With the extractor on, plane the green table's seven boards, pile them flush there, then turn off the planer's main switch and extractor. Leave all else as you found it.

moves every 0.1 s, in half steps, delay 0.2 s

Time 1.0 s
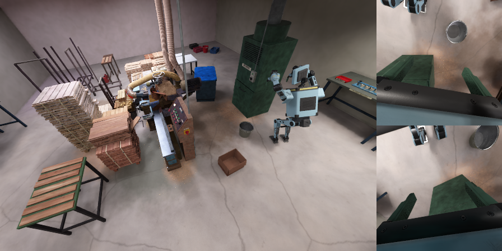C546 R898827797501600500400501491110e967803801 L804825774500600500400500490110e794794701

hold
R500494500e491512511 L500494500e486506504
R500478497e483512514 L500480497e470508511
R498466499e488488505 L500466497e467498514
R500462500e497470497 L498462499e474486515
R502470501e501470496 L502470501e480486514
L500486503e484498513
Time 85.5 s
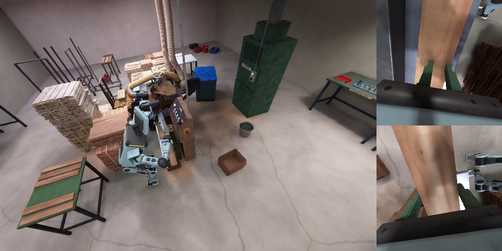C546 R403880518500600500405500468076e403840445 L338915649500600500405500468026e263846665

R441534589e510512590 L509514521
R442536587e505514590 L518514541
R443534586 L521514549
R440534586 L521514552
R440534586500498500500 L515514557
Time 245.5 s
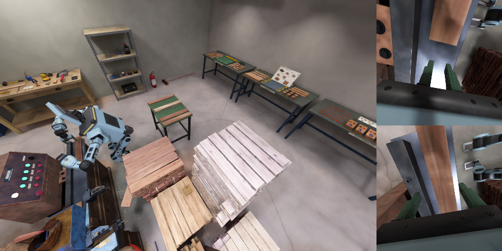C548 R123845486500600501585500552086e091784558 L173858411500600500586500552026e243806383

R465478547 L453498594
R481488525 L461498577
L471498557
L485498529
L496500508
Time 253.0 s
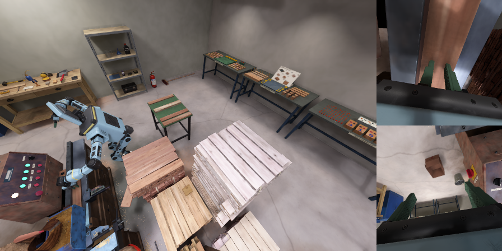C548 R095789511448578467554501416110e098768598 L201872352500600501585500552023e267805388

R498500491
R497500490
R498502491
hold
hold
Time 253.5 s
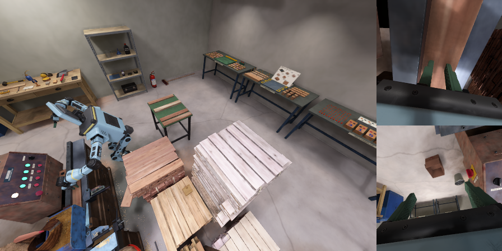C548 R095789510448578467554501416110e098768597 L201872351500600501585500553025e267805388

hold
hold
hold
L514516472
L527516449
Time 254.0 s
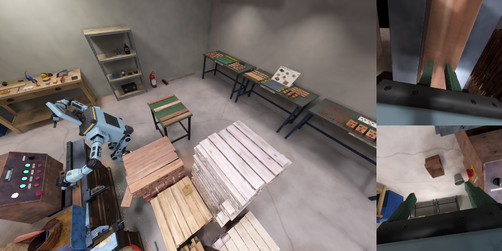C548 R095789510448578467554501416110e098768597 L201872351500600501585500553025e267805388

L536518438e496496498
L535518441
L535518441
L533518445
L530518450
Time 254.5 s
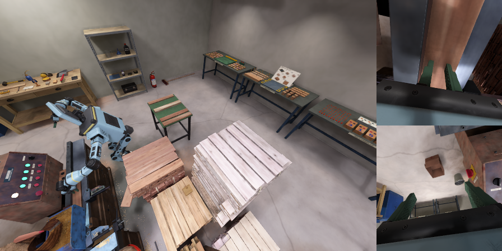C548 R095789510448578467554501416110e098768597 L209872338501600499585500553026e265805388

L524512456
L528482454
L506448488501500502540
L488422524500498503540
L471420557500498500540
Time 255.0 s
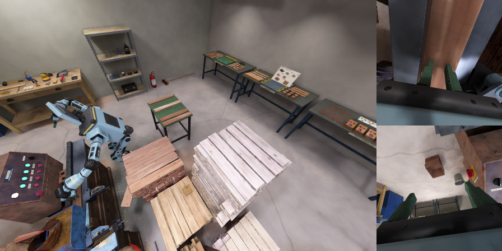C548 R095789509448579467554501416110e098768597 L216870326500600501585499552026e263804387

L460434576502500499540
L455446582500500500540
L455448587500500500534
L455448590
L452448589
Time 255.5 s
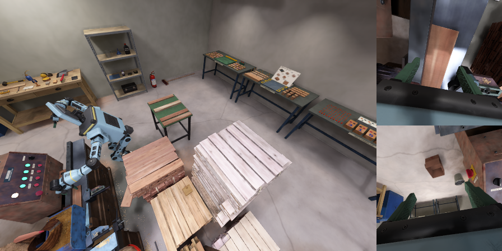C548 R095789509448579467554501416110e098768597 L207851342500600500585500553097e269801389

L452450589
L452450589
Re501500502 L454450588e473488491
L453448586502498499500e466484488
L451448588
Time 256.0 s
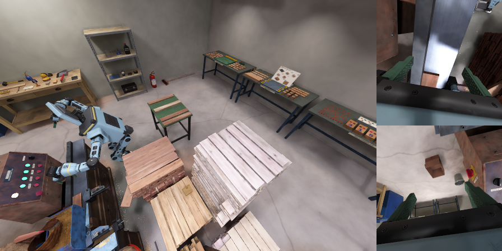C548 R095789509448579467554501416110e098768597 L194838366500600500585500553110e266799388

L454450588
L455450587
L454450585
L455452582
L462460569e445474497
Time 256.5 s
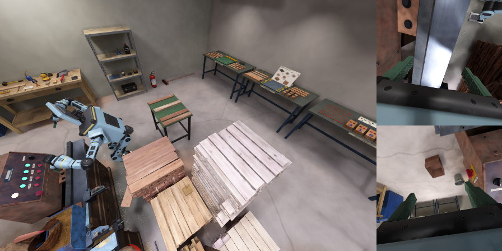C548 R095789509448579467554501416110e098767597 L182823390500600500584500554110e252795384

L473472551e462474499
L486484528e480484500
Le493494500
hold
hold
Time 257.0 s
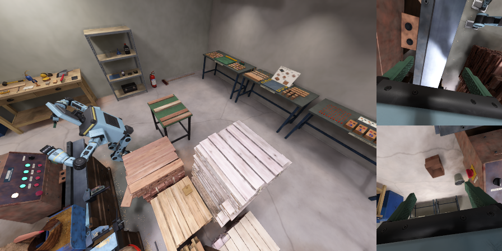C548 R095789509448578467554501416110e098767597 L174815404500600500584500554110e243790384

hold
hold
hold
hold
hold
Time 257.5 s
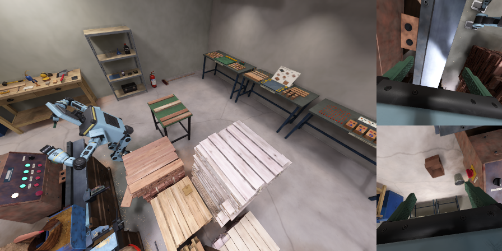C548 R095789509448579467554501416110e098767597 L174815404500600500584500554110e243790384

B498499497
B494496490
B488491478
B481486466
B474482455
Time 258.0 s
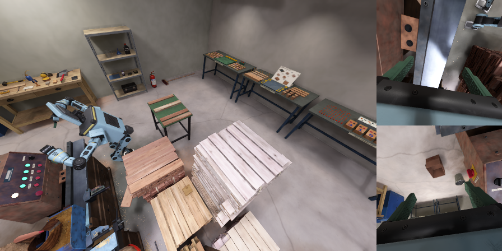C548 R095789513447579468553501415110e102767604 L173816406500600501585500552110e239790386

B468479446
B463476438
B460474432
B457472426
B455471423
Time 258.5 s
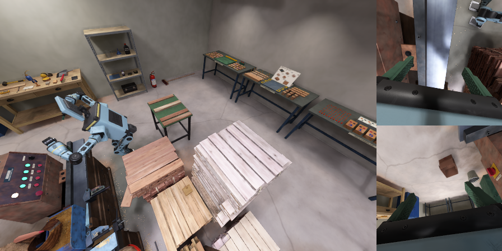C548 R103789556442579479535501406110e129767646 L158816435500600501594500535110e218790404

B453471421
B453471422
B455472424
B458473428
B462475434
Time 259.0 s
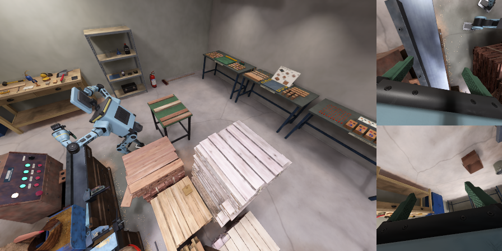C548 R130789614438578496507501400110e181768693 L148815483500600500600500506110e197790436

B466478441
B471481450
B477485460
B483489471
B490493482
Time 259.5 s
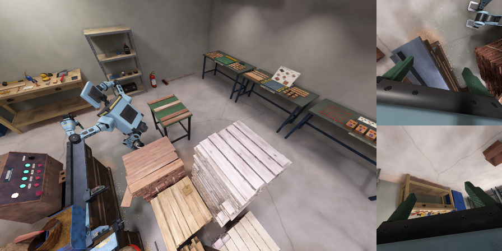C548 R162789652439578510484500401110e225768716 L150815520500600500599500484110e187790461

hold
hold
hold
hold
hold
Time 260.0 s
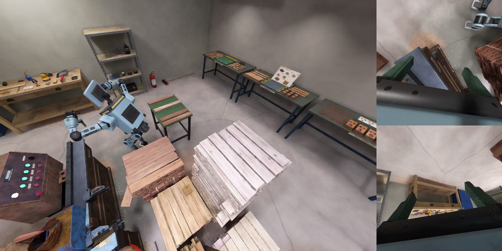C548 R168789659439579513480501402110e232767719 L151816527500600500598500480110e186790465

hold
hold
hold
hold
hold
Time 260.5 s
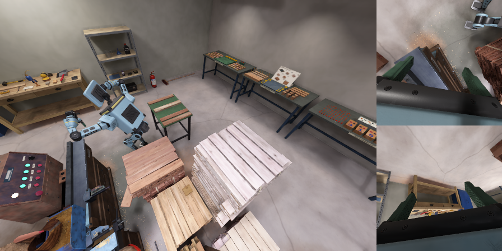C548 R168789659439579513480501402110e232767719 L151816527500600500598500480110e186790465

hold
hold
B502500499
B505498496
B508497492
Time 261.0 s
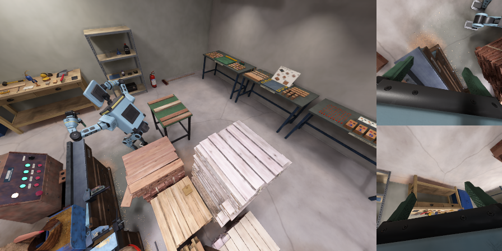C548 R168789659439579513480501402110e232767719 L151816527500600500598500479110e186790465

B512495487
B516494484
B519493481
B522491478
B526490474
